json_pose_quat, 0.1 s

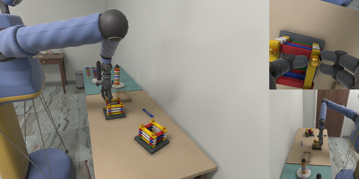R 592 -157 104, 0 1 -100, -10 99 1, 23, tips 0 -24 159, 15 22 160, -15 22 160. Base. Camera 355 -1170 644, 38 84 -40, 92 -39 5
{"arm": {"position": [0.592, -0.157, 0.104], "rotation": [0.000, 0.052, -0.999, -0.003], "gripper": 0.023, "thumb": [0.000, -0.024, 0.159], "index": [0.015, 0.022, 0.160], "middle": [-0.015, 0.022, 0.160]}, "base": [0.000, 0.000, 0.000]}

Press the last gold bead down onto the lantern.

{"arm": {"position": [0.592, -0.156, 0.109]}}
